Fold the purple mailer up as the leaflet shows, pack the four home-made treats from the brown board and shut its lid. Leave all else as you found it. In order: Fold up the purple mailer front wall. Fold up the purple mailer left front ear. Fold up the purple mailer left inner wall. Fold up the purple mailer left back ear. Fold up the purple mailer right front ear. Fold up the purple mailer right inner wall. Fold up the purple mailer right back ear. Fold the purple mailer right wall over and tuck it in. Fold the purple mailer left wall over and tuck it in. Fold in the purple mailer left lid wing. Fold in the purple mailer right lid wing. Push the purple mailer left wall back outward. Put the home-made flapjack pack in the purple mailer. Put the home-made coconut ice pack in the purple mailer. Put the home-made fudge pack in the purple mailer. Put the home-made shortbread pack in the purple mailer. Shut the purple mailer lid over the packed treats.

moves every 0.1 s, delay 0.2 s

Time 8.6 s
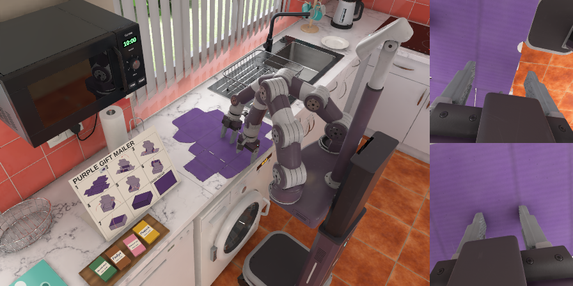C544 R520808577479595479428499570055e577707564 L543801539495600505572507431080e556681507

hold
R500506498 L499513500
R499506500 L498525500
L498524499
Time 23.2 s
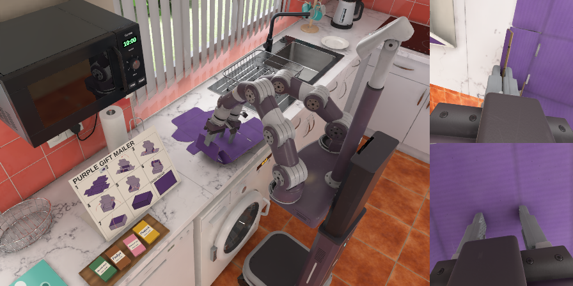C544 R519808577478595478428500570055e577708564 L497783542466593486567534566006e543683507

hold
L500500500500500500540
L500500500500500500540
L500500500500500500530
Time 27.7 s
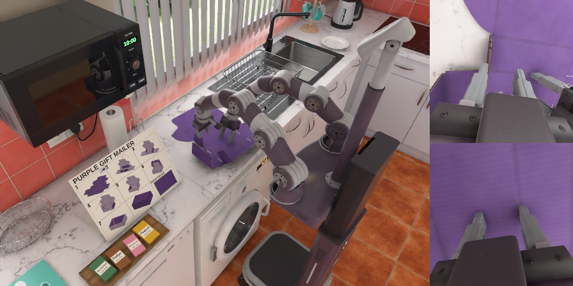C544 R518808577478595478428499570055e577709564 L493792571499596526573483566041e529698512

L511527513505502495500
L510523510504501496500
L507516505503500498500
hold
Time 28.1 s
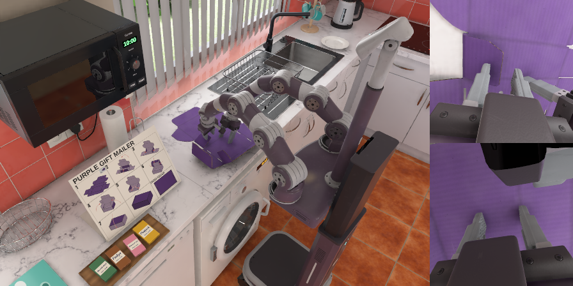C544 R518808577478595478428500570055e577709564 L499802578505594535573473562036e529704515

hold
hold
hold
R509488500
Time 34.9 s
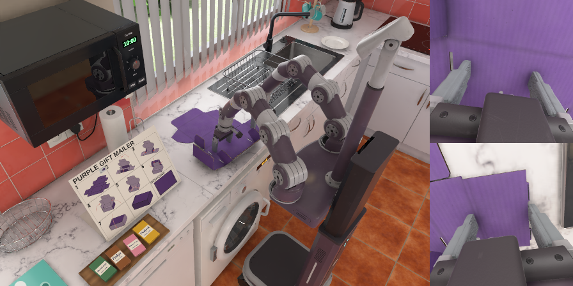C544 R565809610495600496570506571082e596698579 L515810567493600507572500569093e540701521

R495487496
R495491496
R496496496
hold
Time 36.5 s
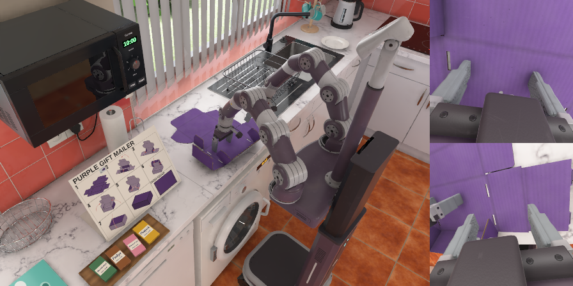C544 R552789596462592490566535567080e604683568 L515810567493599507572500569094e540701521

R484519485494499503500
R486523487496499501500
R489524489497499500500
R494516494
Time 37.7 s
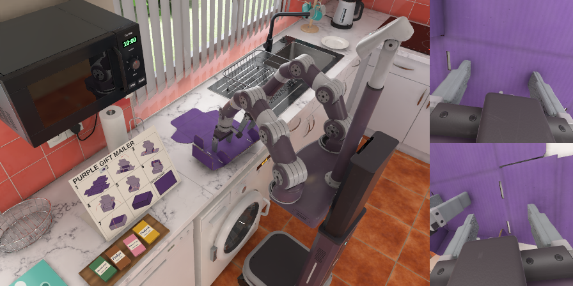C544 R545800590461590480564542565080e597693572 L515810567493599507572500569094e540701521

R532503531507498485500
R535506533506499486500
R532512529505500487500
R525516523504500488500
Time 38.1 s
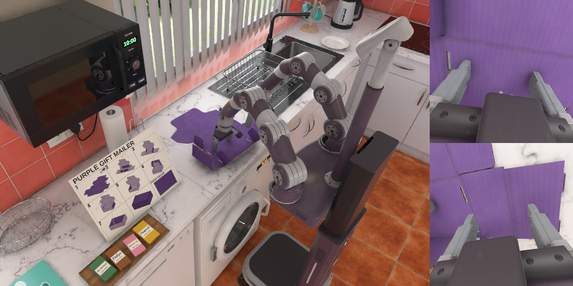C544 R557801602482598489569520570080e598692574 L515810567493599507572500569094e540701521

R514515513503499492500
R505512505
R501511500
R500509499
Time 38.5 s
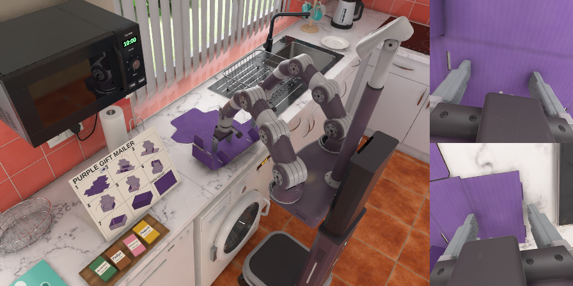C544 R566807611495600494570508571080e598697579 L515810567493599507572500569094e540701521

hold
hold
R497503496 L500508500
R495502493 L499509500
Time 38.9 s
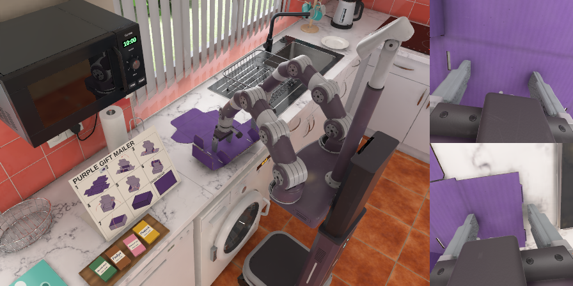C544 R566809611495600496570506571080e597699580 L515810567493599508572500569094e540701521

R494501492
R494501493
R495500496
hold
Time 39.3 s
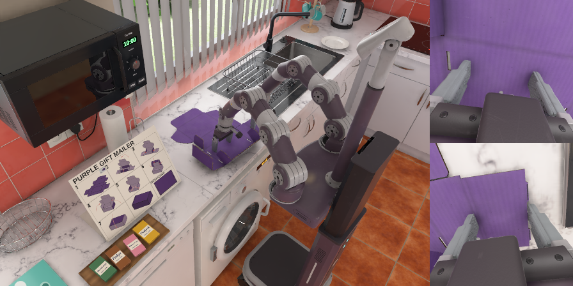C544 R565809609495600496570506571082e596698579 L515810567493599507572500569094e540701521

R496497497
R496493496
R495488496
R495487496
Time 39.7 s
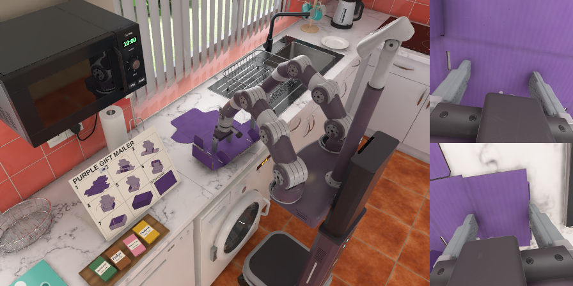C544 R564808609496600496570506571083e596698578 L515810567493600507572500569094e540701521

R495491496
hold
hold
hold
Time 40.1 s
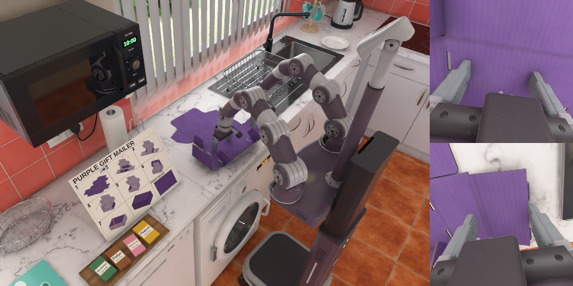C544 R564804608496600496570506571083e596695577 L515810567493600507572500569094e540701521

R495496496
R494492495
R493489494
R492488492
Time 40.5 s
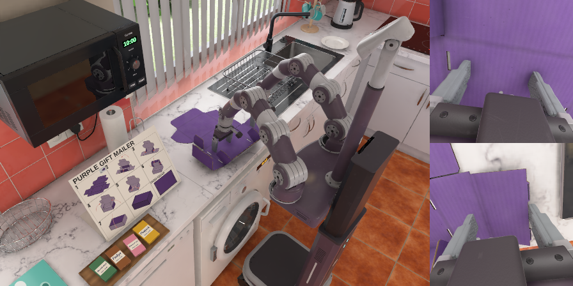C544 R564803608496600496570506571083e596695576 L515810567493600507572500569094e540701521

R490486491501501504500
R488485488503501508500
R484483485502501514500
R482481483499502518500
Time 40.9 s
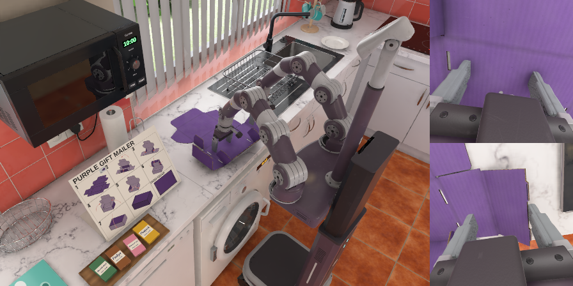C544 R561797606493600498570506571082e597691573 L515810567493600507572500569094e540701521

R481482483495502519500
R479485482492502518500 L499509500
R477494481490501516500e502500503 Le499505501
R476502479488500513500
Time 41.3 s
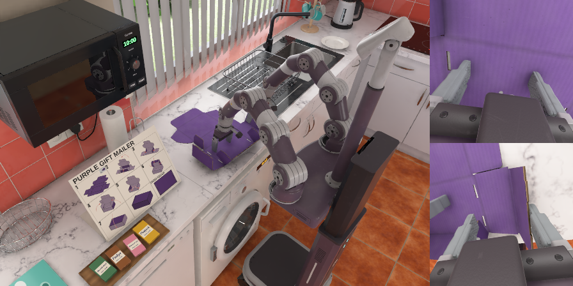C544 R555790599470595496568525569081e603684568 L515810567493599507572500569094e540701521

R477512481489499508500
R479520483492499505500
R483526486495499502500
R488527489496499500500
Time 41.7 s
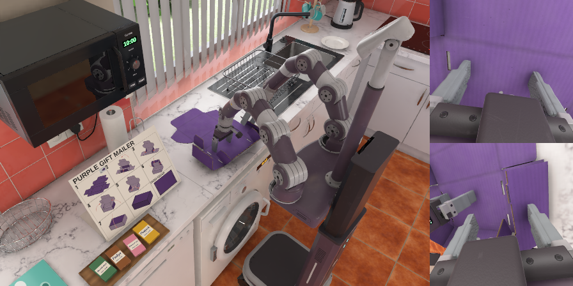C544 R546792590456588482563544564081e601686569 L515810567493599507572500569094e540701521

R493518493
R497507497
hold
hold
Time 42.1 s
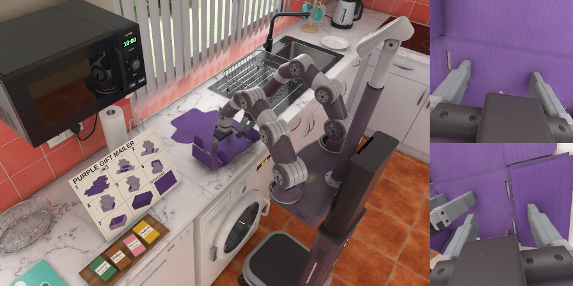C544 R542800586456587478562547563081e596693572 L515810567493600507572500569094e540701521

R506493506503500497485
R514486513506500494470
R519486519508500491500
R521492520508500490485
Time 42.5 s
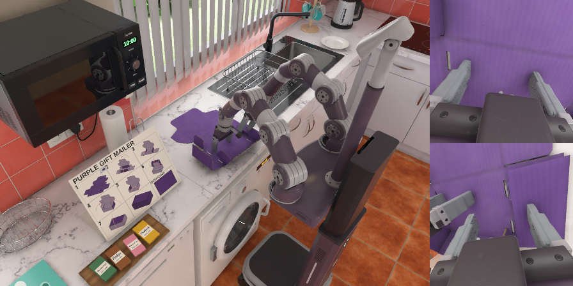C544 R544798588459589481563543564063e596692571 L515810567493600507572500569094e540701521

R521497521509500489500
R522501522509500488487
R522504522509500488500
R520506520509500489500
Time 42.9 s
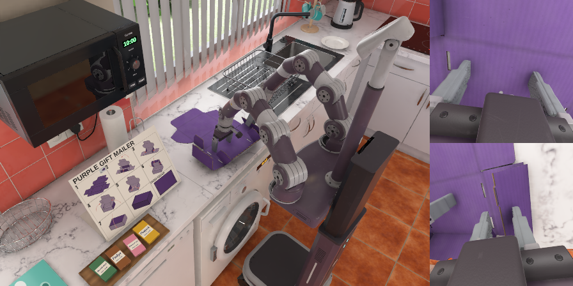C544 R553795596471595492568526569023e599687570 L515810567493600507572500569094e540701521

R512504513506500493500
hold
hold
R500500500501500499478
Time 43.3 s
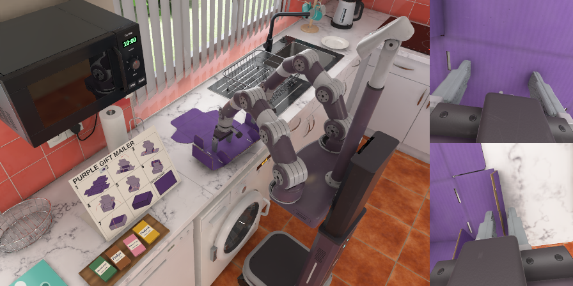C544 R559797603482598501570512570022e599687571 L515810567493600507572500569094e540701521

hold
hold
R499500501
hold
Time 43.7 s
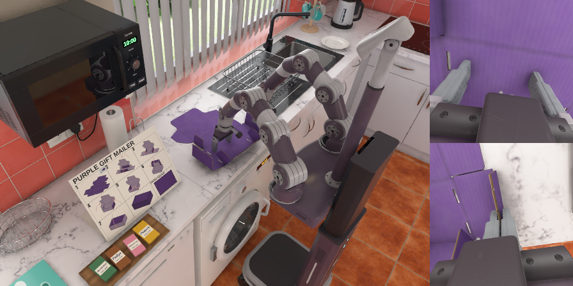C544 R559797603483598502570511571006e599687571 L515810567493600507572500569094e540701521

hold
R499499500501500499500
R497492498504500495500
R494486495508500491500
R491482493511500488500
R490482491512500487500
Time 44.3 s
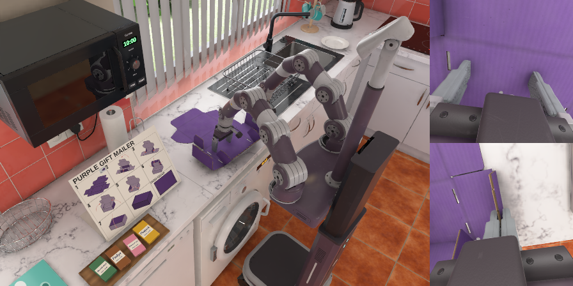C544 R559796603485599505570507571006e598686569 L515810567493600507572500569094e540701521

R488481490511500488500
R487481489511500488500
R486481488511500489500
R486484488509500490500
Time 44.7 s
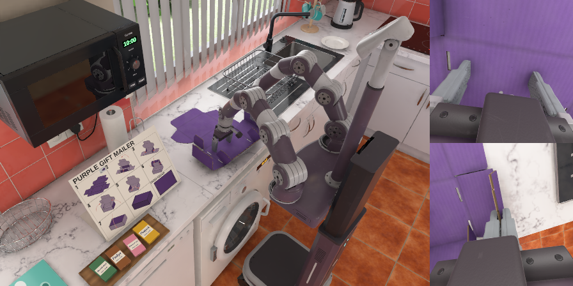C544 R555789599502598521570484570006e594683560 L515810567493600507572500569094e540701521

R490490492505500494500
R496496498502499498500
R499500500
hold
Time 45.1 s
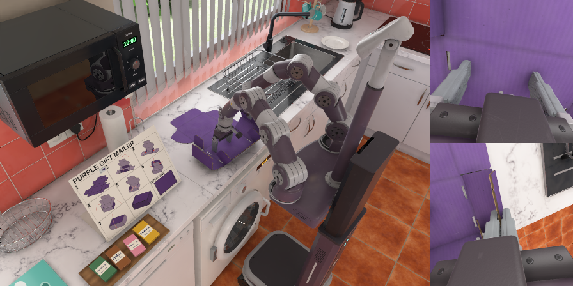C544 R551782595514593533567466566006e589683553 L515810567493600507572500569094e540701521

R499501500500500500540
R499500500500500500540
R499500500500500500536
hold
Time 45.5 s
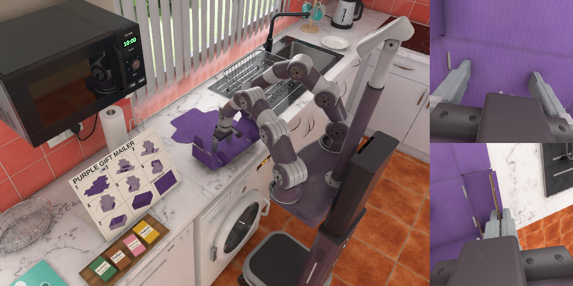C544 R550782595514593534566466567014e589683553 L515810567493599507572500569094e540701521

R498500502499500501518
R491498509494501505500
R483496518489501509512
R477498524486500511500
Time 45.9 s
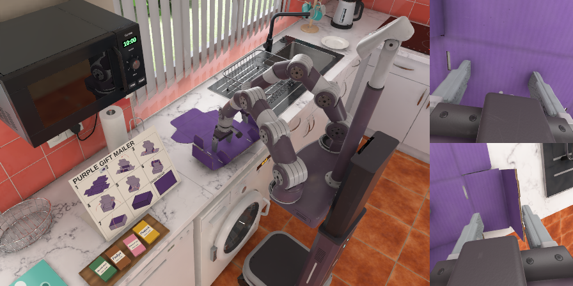C544 R550782595513593534566466567068e589683553 L515810567493599507572500569094e540701521

R473502527487500512500
R470511530489500513500
R469522530490500512500
R479536520490500507500
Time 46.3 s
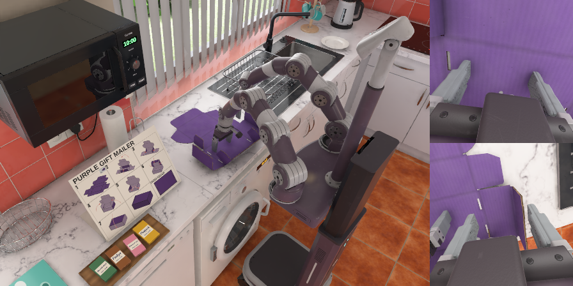C544 R541781603501599516570488571080e589687562 L515810567493599507572500569094e540701521

R491546507491500501500
R498547500492500498500
R500541498494500498500
R500530499496500499500
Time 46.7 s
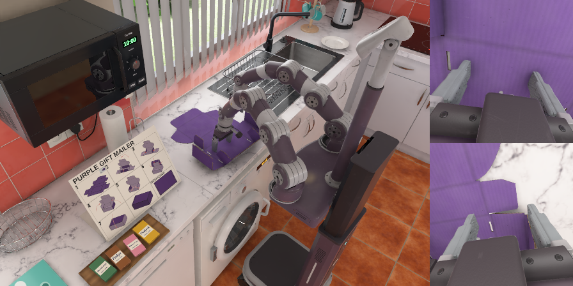C544 R532795611492600501570505571080e583703573 L515810567493600507572500569094e540701521

R501519500
R500512500
R500509499
hold
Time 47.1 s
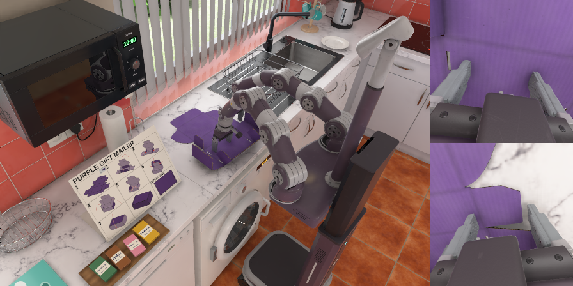C544 R532808611495600495570507571080e580714577 L515810567493600507572500569094e540701521

hold
R496503497
R493502495
R492501494
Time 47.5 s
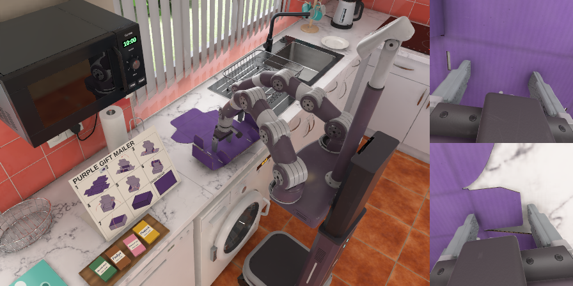C544 R532809611495600496571507571080e580715577 L515810567493599507572500569094e540701521

R493501494
R495501496
R496500497
R496497497
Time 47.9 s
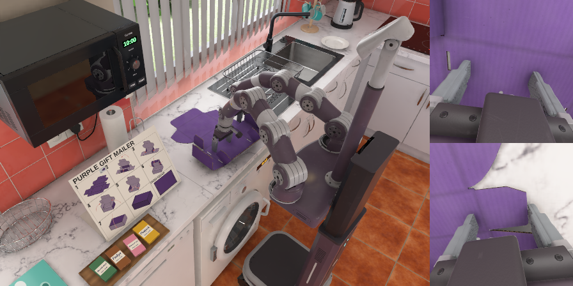C544 R531809609495600496571506570082e579715576 L515810567493599507572500569094e540701521

R496493497499499502500
R495489496498500502500
R495486495498500503500 L500510500
R493484493499500504500
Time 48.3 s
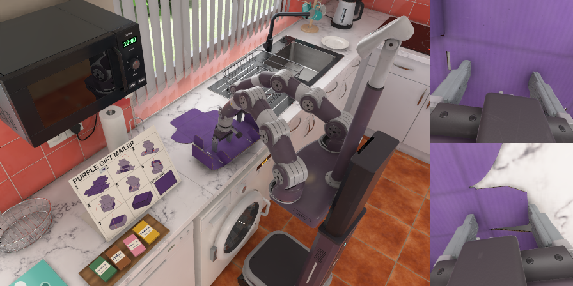C544 R530808609495600496570507571082e579714575 L515810567493600507572500569094e540701521

R491482491500500505500
R488481488501500507500
R485480485502500509485
R481483481502500511500
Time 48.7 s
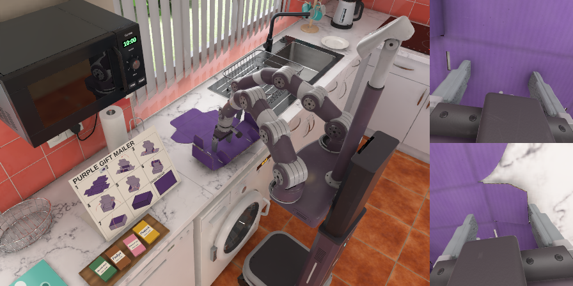C544 R529801608491600496570509571083e581709574 L515810567493599507572500569094e540701521

R479489479502500512460
R477504477500499512500
R478519479498499511494
R482528482496499508500
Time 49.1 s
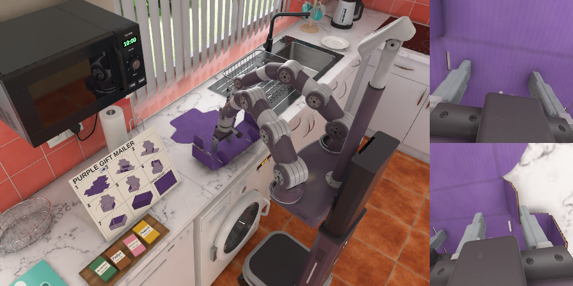C544 R524791602478597501567515572042e583698568 L515810567492599508572500570094e540702521

R486533486494499505500
R485526490495498506500
R489523490496498505500
R494515494
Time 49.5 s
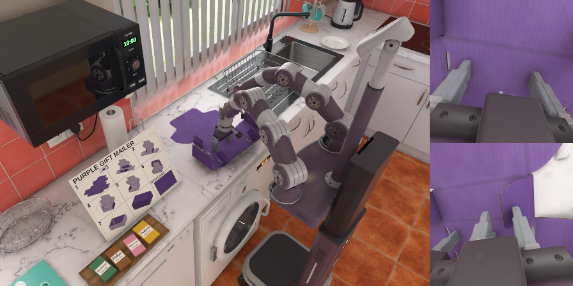C544 R516799594467594497564525573036e581702566 L515810567493599508572500570094e540701521

hold
hold
R501488504501500499500 L500510500
R503477510503500497500
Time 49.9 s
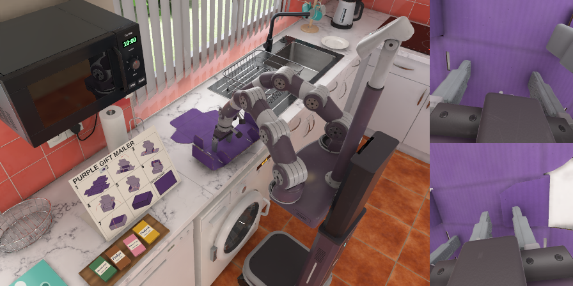C544 R513805591463593493562530573036e579706567 L515810567493599507572500570094e540701521

R503475520504501496500
R503483526504501495500
R505493528505502493500 L499511500
R509500526508503490500
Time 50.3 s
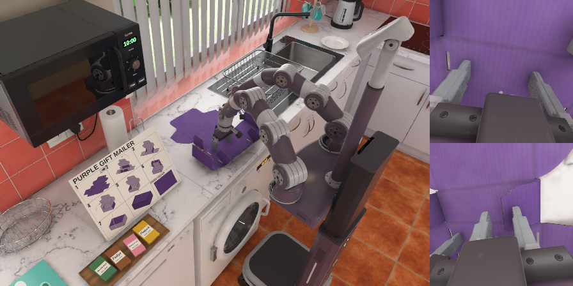C544 R514798595466594497563525573036e580703567 L515810567493599507572500570094e540702521

R512508522510504488500
R512512519510504488500
R507509512507502492500
hold
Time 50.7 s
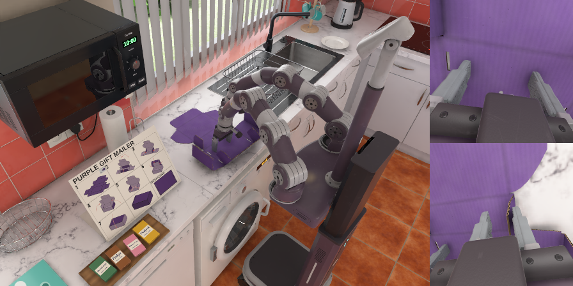C544 R518797606478597508568509573036e579706569 L515810567493600507572500570094e540702521

R500500501
R500500500500500500464
hold
hold
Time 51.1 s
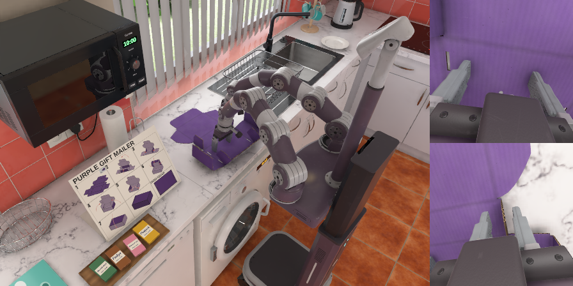C544 R519799609485598514570500572036e578708569 L515810567493600507572500570094e540702521

hold
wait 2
R500499500
R505494495501500501500
R510488489502500501500
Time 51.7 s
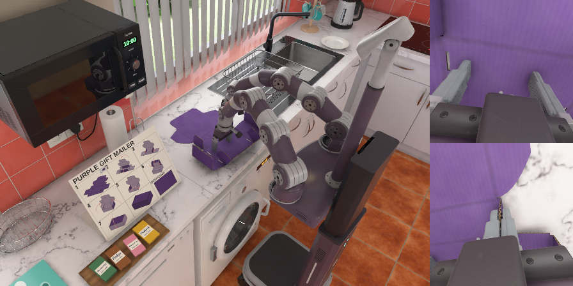C544 R520799609485598514570500572006e578708569 L515810567493600507572500570094e540702521

R514485484502500501500
R516485482501500501500
R518488481501500501500
R518490480501500501500
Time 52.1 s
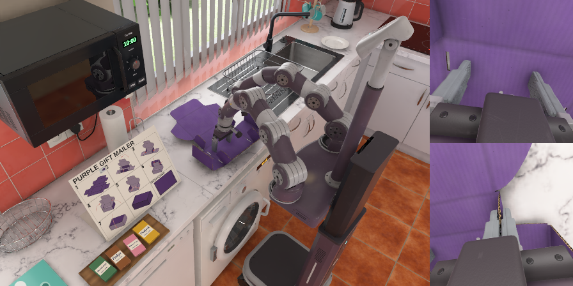C544 R524796605481597518569500572007e581701566 L515810567494600507572500569094e540702521

R518494479501500501500 L499511500
R517497480502500502500
R518498481502500502500
R518501481502500502500
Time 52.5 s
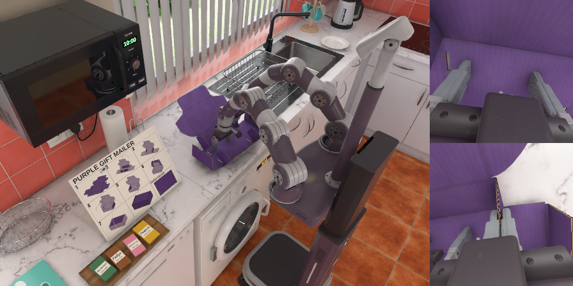C544 R531794598479596520570500572006e585692561 L515810567494600507572500569094e540702521

R516506483502500502500
R513510484502500502500
R509508489e498501497 Le499507502
Re498501499
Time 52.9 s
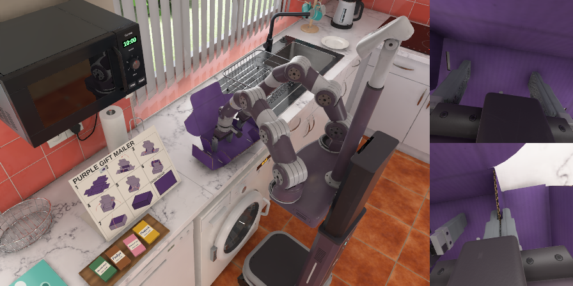C544 R538797591475594523570501572006e589688557 L515810567494600507573500569094e540701521

hold
hold
R502502497
R504504495 L498507499501499501495
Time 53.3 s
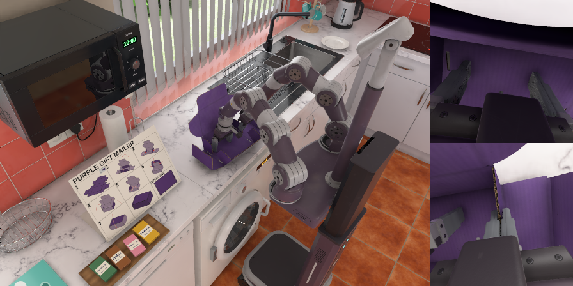C544 R540798590475594524570501572006e589688556 L515810567494600507573500569094e540702521

R504506494 L500490495501501501500
R504507495 L502470489500504501489
L503452485500507502500
L505450483500509502500
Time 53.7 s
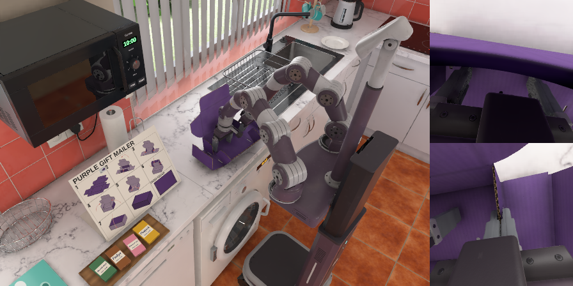C544 R540799588474594524570501572006e590688556 L515807566493600507574500567082e541701520

L504459482498518501500
L502471482497528501500
R502503499 L500479482496535502500
L498484482496537502500
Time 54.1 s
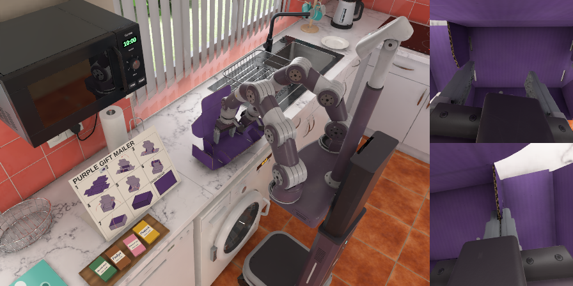C544 R541800588474594524569501572006e590688555 L517789559493599508586502551082e545686511

L497489482496538502500
L496494482496538502504
L492498481496537501500
L490500480496537499508
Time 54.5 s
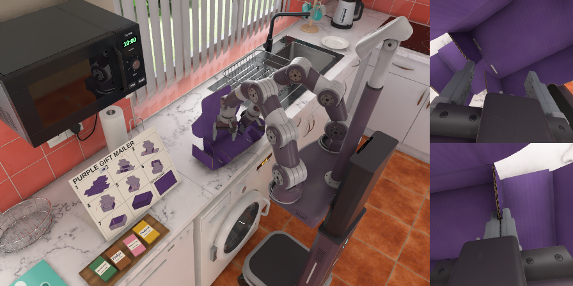C544 R541800588474594524570501572006e590688555 L516783552494600507600506499082e546680504

L488502480496537499500
L489505482496536499500
L493511489496528500500
L495515497498518500500
